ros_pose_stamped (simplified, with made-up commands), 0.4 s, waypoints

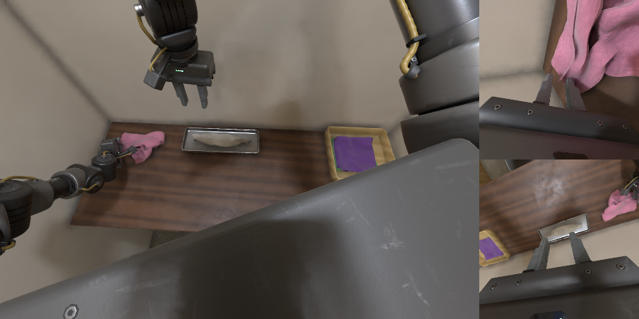R 479 -40 412, 0 -1 -100, 48 88 0, 38. L 717 299 40, 84 -2 -54, -53 15 -83, 24. Base. Camera 110 -21 791, 43 -16 -89, -34 -94 0
right_pose: {position: {x: 0.4787, y: -0.0397, z: 0.4116}, orientation: {x: 0.250, y: 0.968, z: -0.002, w: 0.001}}
right_gripper: {position: 0.0380}
left_pose: {position: {x: 0.7173, y: 0.2986, z: 0.0402}, orientation: {x: -0.568, y: 0.669, z: -0.320, w: 0.357}}
left_gripper: {position: 0.0240}
base: {forward: 0.0000, left: 0.0000, turn_left: 0.000}

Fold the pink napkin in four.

right_pose: {position: {x: 0.4788, y: -0.0398, z: 0.4116}, orientation: {x: 0.250, y: 0.968, z: -0.002, w: 0.001}}
left_pose: {position: {x: 0.7274, y: 0.2981, z: 0.0439}, orientation: {x: -0.568, y: 0.669, z: -0.320, w: 0.357}}
